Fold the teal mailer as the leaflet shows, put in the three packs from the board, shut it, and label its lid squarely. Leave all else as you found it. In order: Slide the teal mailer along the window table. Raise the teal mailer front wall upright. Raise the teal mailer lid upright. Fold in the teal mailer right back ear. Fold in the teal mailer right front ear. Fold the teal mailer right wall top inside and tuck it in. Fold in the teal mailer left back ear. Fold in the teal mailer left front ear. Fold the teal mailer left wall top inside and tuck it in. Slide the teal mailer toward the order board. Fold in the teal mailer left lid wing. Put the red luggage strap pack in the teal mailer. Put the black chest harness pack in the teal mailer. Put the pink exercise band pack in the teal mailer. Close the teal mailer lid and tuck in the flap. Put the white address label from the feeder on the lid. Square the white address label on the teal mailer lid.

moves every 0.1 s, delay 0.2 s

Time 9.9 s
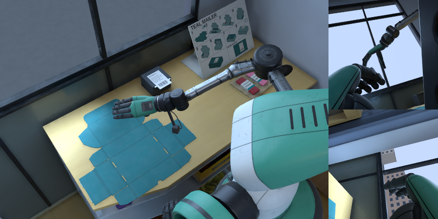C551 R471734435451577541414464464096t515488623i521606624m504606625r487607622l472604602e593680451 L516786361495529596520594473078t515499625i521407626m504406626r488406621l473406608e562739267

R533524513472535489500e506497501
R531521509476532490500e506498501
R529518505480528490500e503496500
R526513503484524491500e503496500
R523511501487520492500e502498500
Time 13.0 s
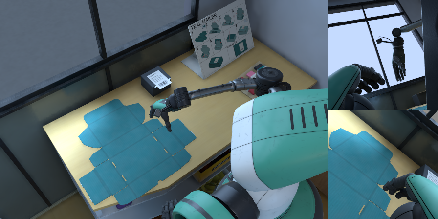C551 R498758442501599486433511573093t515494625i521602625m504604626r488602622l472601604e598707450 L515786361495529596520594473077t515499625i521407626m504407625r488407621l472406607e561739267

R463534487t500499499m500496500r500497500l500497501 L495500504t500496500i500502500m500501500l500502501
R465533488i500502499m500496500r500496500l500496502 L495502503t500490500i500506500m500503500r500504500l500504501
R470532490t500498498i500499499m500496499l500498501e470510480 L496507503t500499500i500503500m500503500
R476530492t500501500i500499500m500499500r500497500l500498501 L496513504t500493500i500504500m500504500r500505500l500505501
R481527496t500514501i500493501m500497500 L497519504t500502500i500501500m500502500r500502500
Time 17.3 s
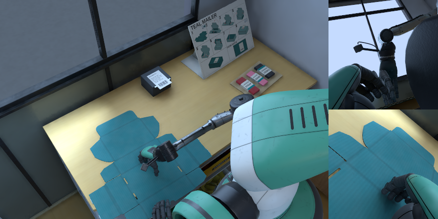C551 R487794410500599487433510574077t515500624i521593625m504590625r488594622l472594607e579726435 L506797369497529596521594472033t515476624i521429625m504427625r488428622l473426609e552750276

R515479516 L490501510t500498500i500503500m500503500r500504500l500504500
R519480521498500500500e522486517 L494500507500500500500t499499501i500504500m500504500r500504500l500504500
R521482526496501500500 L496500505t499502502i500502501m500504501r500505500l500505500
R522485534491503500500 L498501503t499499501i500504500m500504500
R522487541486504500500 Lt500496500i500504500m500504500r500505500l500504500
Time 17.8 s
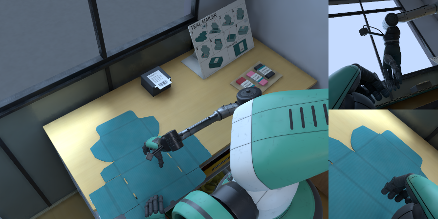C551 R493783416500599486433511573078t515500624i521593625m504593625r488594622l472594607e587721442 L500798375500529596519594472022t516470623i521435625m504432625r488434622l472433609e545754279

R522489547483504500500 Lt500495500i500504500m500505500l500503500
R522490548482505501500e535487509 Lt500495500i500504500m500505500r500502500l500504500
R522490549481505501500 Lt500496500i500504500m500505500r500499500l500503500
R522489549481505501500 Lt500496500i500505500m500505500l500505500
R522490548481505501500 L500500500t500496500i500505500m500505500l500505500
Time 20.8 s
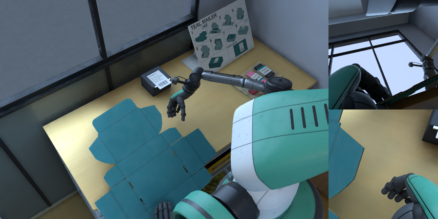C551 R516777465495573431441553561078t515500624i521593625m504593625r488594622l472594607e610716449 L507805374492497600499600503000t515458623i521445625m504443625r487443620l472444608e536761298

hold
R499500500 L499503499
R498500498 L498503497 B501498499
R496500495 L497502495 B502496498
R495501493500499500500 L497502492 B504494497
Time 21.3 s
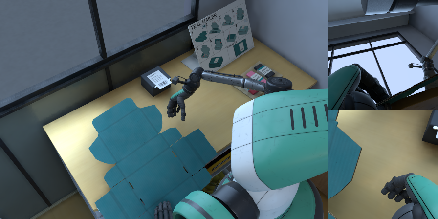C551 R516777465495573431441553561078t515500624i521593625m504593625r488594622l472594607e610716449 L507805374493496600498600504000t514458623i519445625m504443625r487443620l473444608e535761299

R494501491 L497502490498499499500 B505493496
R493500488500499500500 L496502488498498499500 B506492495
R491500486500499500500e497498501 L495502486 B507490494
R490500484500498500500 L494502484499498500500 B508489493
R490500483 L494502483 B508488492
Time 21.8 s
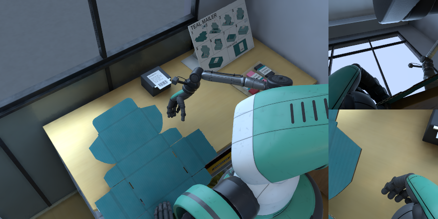C551 R516777465495573432441553561078t515500624i521593625m504593625r488594622l472594607e612716451 L507805374493497600498600503000t514458623i519445625m504443625r487443620l473444608e536761300

R489501483500498500500 L494502482498498500500e498497488 B509487492
R488500481 L494502481498498499500e498497487 B509486492
R488500481500498500500 L494502480498498499500 B510486492
R489500481 L494502481499498499500t507473486 B509487492
R489500481500498500500 L494501481499498500500 B509487492
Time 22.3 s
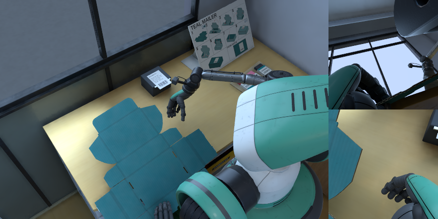C551 R516777465495573432441553561078t515500624i521593625m504593625r488594622l472594607e614716458 L507806374493497600498600503000t514458623i519445625m504443625r487443620l473444608e536760304

R489500482 L493501482 B509487492
R490500483500499500500 L494501483498498499500 B509488492
R490500485499499500500 L495502485 B508489493
R491500487 L495502487 B506490494
R493500488500499500500 L495501489499499500500 B506492495
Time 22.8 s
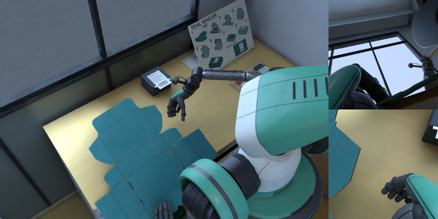C551 R517777465495573432441553561078t515500624i521593625m504593625r488594622l472594607e616717464 L507806374493497600498600503000t515458623i519445625m504444625r487443620l473444608e537759309

R495500490 L497501491 B505493496
R495500493500499500500 L497502494 B504495497
R497500496 L497502497 B502497498
R499500498
hold
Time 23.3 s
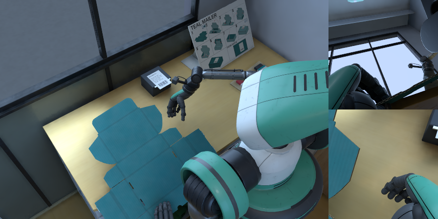C551 R517777465495573431441553561078t515500624i521593625m504593625r488594622l472594607e617718468 L507806374493497600498600503000t515458623i519445625m504444625r487443620l473444608e537758312

hold
hold
R495499498498501502500 L499501500
R490497494495502504500 L498501500
R484495490492505508500 L498502500498499499500
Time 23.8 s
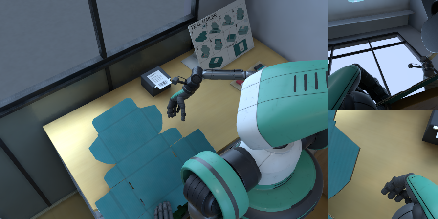C551 R516777465495573431441553561078t515500624i521593625m504593625r488594622l472594607e617718468 L507806374494496600498600503000t515458623i519445625m504444625r487443620l473444608e537758313

R479493488489507511500
R480495486487509513500 Lt506473487i500522490
R483499487487510513500
R486502488487511513500
R487503488486512513500
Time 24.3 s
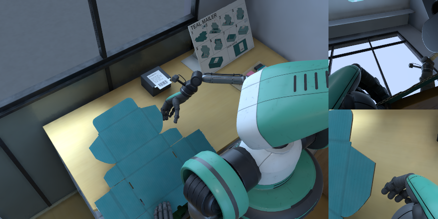C551 R507774459475557421438553558078t515500624i521593625m504593625r488594622l472594607e617723465 L507806373493497600498600503000t515458623i521445626m504444625r487443620l473444608e537758312

R487504487486512513500
R487504487487512513500t500501500l500501500
R487504487488511511500 L500501500
R488503488490509510500r500499500l500499500 L500500500497500499500
R492503491493506509500t500501500i500498500m500499500l500499500 L500496501494501497500
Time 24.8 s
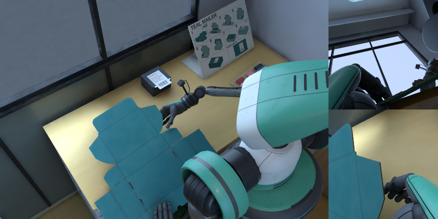C551 R499774452449529419438553558078t515500624i521593625m504593625r488594622l472594607e621734459 L506806373493497600498600503000t516459623i522446626m504444625r487443620l473444608e537758312

R497503496496504508500t500502500i500497500m500498500r500498500 L501491501491501494500
R502502499498503509500t500506501m500499500r500498500 L502485501488501491500
R504502500498503509500t500511501i500496501m500498500r500494500l500496502 L502480501485501489500
R505503500499503510500t501516500i500493501m500496500r500495500 L502477500484501489500
R505502500499503510500t501511500i500494501m500497500 L502476500484501489500e522467464
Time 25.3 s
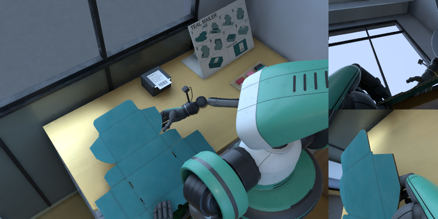C551 R496775449438512422435548559072t515504625i521591625m504592625r488592622l472593607e623742452 L507801374495511599508599490000t516459624i522447625m504445625r488444620l473444608e544754304

R503502501499502509500t500509499i500494500m500497500 L500479502484501488500
R499501505499502507500t499490500i500500499m500499500r500501500l500501500 L496482506484501488500
R494501509i500501499 L491487512483501488500
R491500513500501502500t500490500i500500499m500499500r499500500l500499500 L488491517483500488500
R489499515500500501500r499500500l500501500 L486493519483500489500
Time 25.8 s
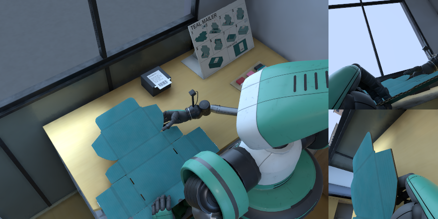C551 R497776451434501425431539561060t515513625i521588626m504588625r488588622l472590609e624749443 L507792375503538592526589462000t515459624i522447625m504445625r488444620l473444608e554739288

R489500515i501498500r500498500l500499500e483496505 L485494519483499489500
R488499515t500504500i500496501m500499500r500495500l500498499e482494506 L485494520483499488500e481493488
R488500515t500499500i500497501r501499500l500501499 L485495520483499488500e476495490
R490500514t500504500i500495501m500499500r500496500l500498499 L485495518483499489500
R492500511t500507499i500493500m500498499 L487496515483499489500
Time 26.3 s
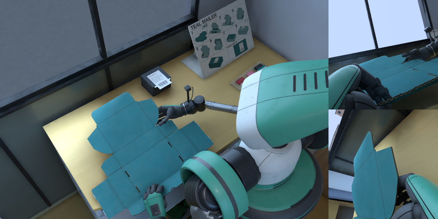C551 R492776458434500425431539561066t515507625i521590625m504587625r487586622l473586610e616748444 L501789384513559579541570441000t515460624i522447625m504444625r488444620l473444608e548733280

R495501506t500512499i500491500m500497499 L490497511483499489500t506472486r501502500
R497501503t500497500i501497500m500499500r500503500l500501500 L493498508483499489500
R499502501m500501500 L494499506483499489500
R500502500i501501500 L494500506483500488500m500509496r500503499
Rm500501500l500501500 L494501506483500488500e409450532
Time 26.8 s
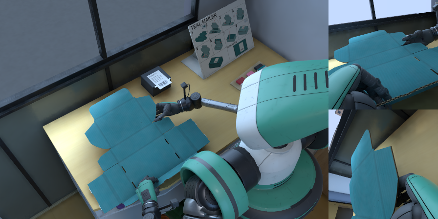C551 R489777463434500425431539561056t515513624i520585625m504584625r487584622l473585609e609747445 L495788390528577558554537424000t515460624i522448625m504444625r488443621l473444608e518724273

R500502500l500501500 L494502506483499489500e418448544
Rl500502500 L495503508484499489500e434456550
L498506510485500488500
R501500501 L500506509487501490500
Ri501498500 L497504504488500493500
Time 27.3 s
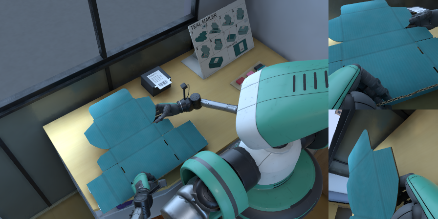C551 R488778463434500425431539561063t515508625i521586625m504586625r487586622l473587609e609747444 L494789392543582537558506419000t515461624i522449625m503445625r488443621l473444608e477700288

R500500500 L494503502490500494500
R500501499 L493504501491499494500t507470485i497517490m501508496r500503499
L497505501493500494500
L498505501495500497500
Ri500498500
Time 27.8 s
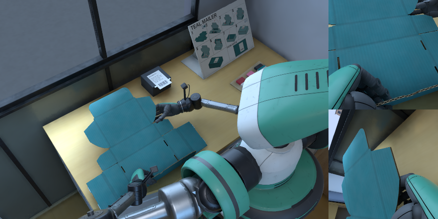C551 R489778463434500425431539561063t515508625i522586625m504586625r487586622l473588609e608746444 L493791394555581520557481420000t516461624i522450624m504445625r488444620l473444608e463687309

hold
Li497516492m501506498
Ri500497500
R499500500499500500500
hold
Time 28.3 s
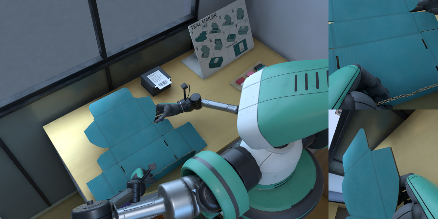C551 R489778463434500425431539561063t515508625i522586625m504586625r487586622l473588609e608746444 L493791395557580518557478421000t516461624i521450624m504446624r488444620l473444608e461684314

Ri499497500 Li500515493r500503499
L499504498499500499500
R500500501 L499504500498500498500
R501500501501501500500 L498504502495500496500
R502499502 L496505504491500493500
R503498502 L494505507487500491500
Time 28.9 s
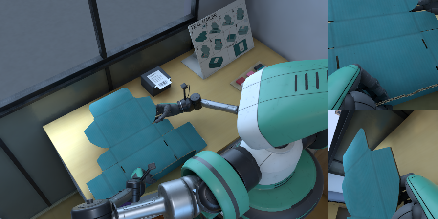C551 R489778463434500425431539561063t515508625i520585625m504586625r487586622l473588609e608746444 L493791395558580517556476421000t516461624i519450624m505446624r487444620l473444608e461683316

R505493501502500500500 L494506509485500490500
R506486498504499500500i501498500 L493507510485500489500t505469485m500504499r501502499
R509475493507497500500i501498500 L494507508486500490500t503467484i501513494m500506497r500500501
R512467487510495501500 L495508506489499492500
R515467482514494501500e532489518 L497507504493499494500
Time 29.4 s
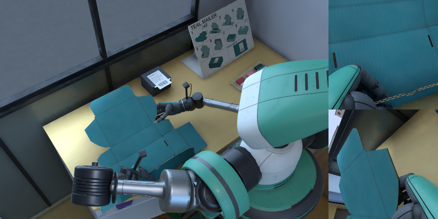C551 R491775463433503425431537562063t515508625i520586625m504586625r487586622l473588609e612746445 L491792397569572500550452428000t516462624i519450624m505447624r488447620l473444608e459674337

R517471479515494501500i502497500 L498506502496500496500t503466483i495510495r500501500e499508504
R518477479516494501500 Le498509496
R519481481518494501500
R520487480518495502500i500497500 L500504499501500500500
R521490480518495503500 L500503498502500501500i497512493r500502499
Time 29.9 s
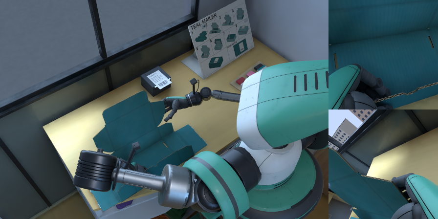C551 R499761454440520423426522563063t515508625i522586625m504586625r487586622l473588609e628740453 L489793399575566492546440435000t516463624i524451624m505449624r488448621l473444608e460674344

R522495477517495504500 L501503497504500502500
R523499475516494506500 L501502496506500504500
R524505473514494509500 L502501494509500506500t503467483i493511495
R523511473511494510500 L503500493512500509500
R520517475508494510500i499497500 L504501491514501510500
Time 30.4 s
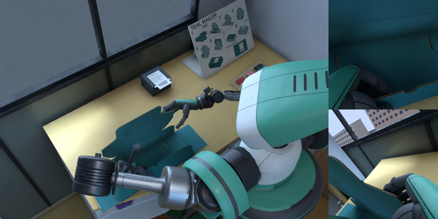C551 R511758443444541428420497560063t515508625i522586625m504586625r487586622l473588609e641735454 L490793399573568496548444432000t517462624i527451623m505449624r488448621l473444608e459675341

R515519479505495508500 L505501490514501511500t502470485i497516492m500506497e500508474
R506517491 L505501489514500510500e501509477
R496513504499500498500 L505501490513500508500e501509478
R485509518496503493500i500500501e484493517 L504502492510500506500e502511479
R478508527494506489500e478486528 L503502493507500505500e502510482
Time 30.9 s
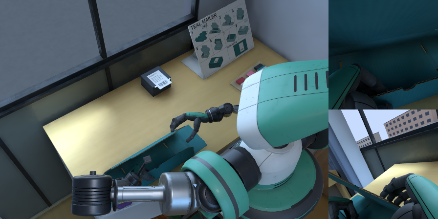C551 R520765432444543429417477552062t515508625i521583625m504586625r487586622l473588609e650742443 L491792397560579513556471422000t517460624i524449625m505447624r488446621l473444608e459677328

R478516528496508486500i500501500e476487526 L502502495504500504500e502508487
R481524524500507486500e477491518 L502501496502500502500e501505491
R485532519503506487500e479496511 Le501504495
R490535515505506487500
R498530515507506487500 Lt501470485m500508496r501506497
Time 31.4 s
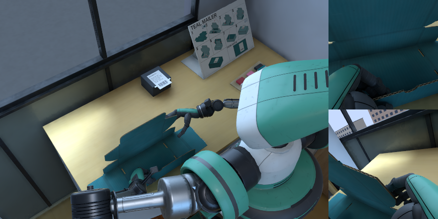C551 R512771442446547431420494559063t515508625i521585626m504586625r487586622l473588609e639738453 L492791395553582523558486420000t517461624i525449624m504447624r488446621l473444608e460680321

R505523516507505487500
R508514513506503489500
R507507509505502493500
R504502504503501496500
hold
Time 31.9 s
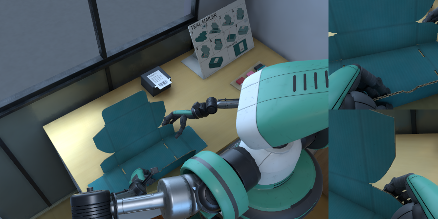C551 R510787452453566441426507567063t515508625i521586625m504586625r487586622l473588609e634738454 L492791395553582524558486419000t517461624i525450624m504447624r488446621l473444608e460680321

hold
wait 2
R498500500i500498500 L499502498t500471486i495516492r500505498 B499500499
R494500500500499500500 L497502498500499500500 B497500495
R489500500500497500500 L494502496500498500500 B494500490
R485499499500497500500 L490502495500497500500 B491500485
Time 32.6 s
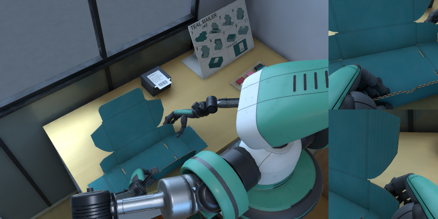C551 R511788453455569444427507568063t515508625i521586625m504586625r487586622l473588609e634738454 L492791395553581524557486419000t517461624i524450624m504447624r488446621l473444608e460681320

R482499499500497500500 L488502494500496500500 B489500482
R481499499500496500500 L488502494500496500500 B488500481
R482499500501496500500 L489502495499497500500 B489500482
R485500500501497500500 L491502496499497500500 B491500485
R490500500 L494503497 B494500489
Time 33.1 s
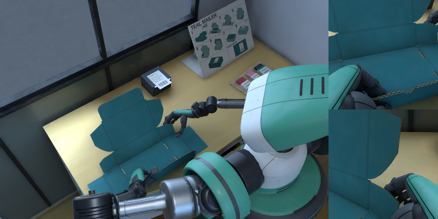C551 R511788453455569443426508567063t515508625i521585625m504586625r487586622l473588609e633738449 L492791395553581524557487419000t515461624i519449624m504447624r488446621l473444608e462681319

R494500500 L497503498 B497500494
L499502498
R499500501
hold
hold
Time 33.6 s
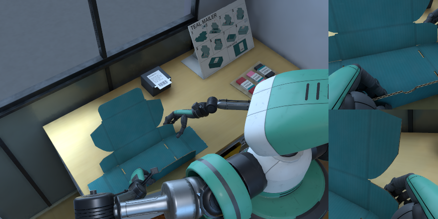C551 R511788453455570444427507568063t515508625i521585625m504586625r487586622l473588609e633738445 L492791395553581523557486419000t515461624i519449624m504447624r488446621l473444608e462681319

hold
R504499500
R509498500500501499500 L500504498500499500500t500471487
R514494496500502496500 L500506498
R514489491500503494500 L500507498
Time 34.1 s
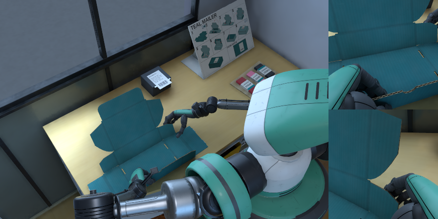C551 R511788453455570444427507568063t515508625i521585625m504586625r487586622l473588609e633738445 L492791395553581523557486419000t515461624i519449624m504447624r488446621l473444608e462681319

R505484483499504492500
R493483477499504491500 Lt505467483i500513493m501505497r500502499
R481485475500502493500i501498500
R473489477500501496500 L500506497
R470494481
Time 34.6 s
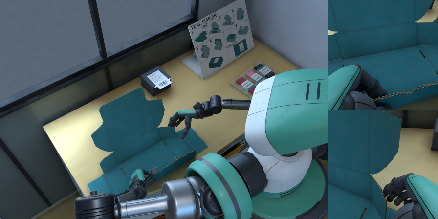C551 R516782447459574446433515572063t515508625i520585625m504586625r487586622l473588609e637737446 L492792395553581524558487419000t515462624i521451624m504448623r488447621l473444608e462681319

R473495486 Lt501468484
R485486493
R500475497501499500500i500501500e501492507 Li493514493m500506498
R517473496501498500500e517490510
R531478491502497500500
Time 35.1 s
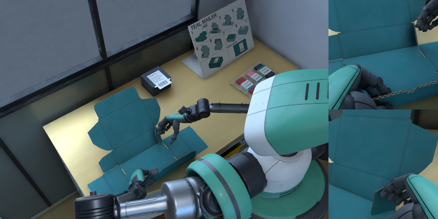C551 R504777438462575447434518573062t515508625i521584625m504586625r487586622l473588609e624739444 L492792395553581524558486420000t517461624i526451624m505448623r487446621l473444608e462681319

R541489485503495500500
R547498481503494500500 Li494515492r501504499
R550504478503493500500
R550505478504493500500
R549506477504493500500
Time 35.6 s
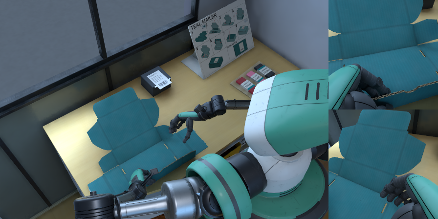C551 R520768432464578448430514570063t515508625i521585625m504586625r487586622l473588609e640736447 L492792395553581524558487419000t517461624i525450624m505448624r487446621l473444608e462682319

R547508476503493500500
R537513472502494500500e534487490
R524519469502496500500 Lt501469484i496516492r501505498
R509526469
R499531473500499499500
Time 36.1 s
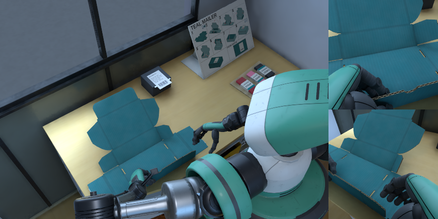C551 R545772420469581450422509562063t515508625i521585625m504586625r487586622l473588609e663729442 L492792395553581524558487419000t517461624i523450624m505448624r488446621l473444608e462682319

R494528489
R494521507
R491511524
R486503531
R479500530
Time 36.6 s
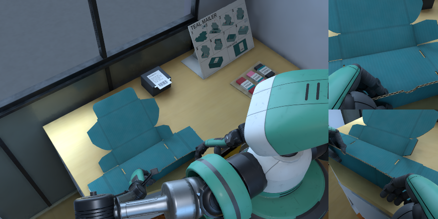C551 R546785411471582450421509561063t515508625i521585625m504586625r487586622l473588609e663735436 L492792395553581524558487419000t516461624i521450624m505448624r488446621l473444608e462682319

R472499524500501500500
R466498514501502499500e468509508
R463498504502504498500
R463498493502506496500i500502500
R467498484502508496500
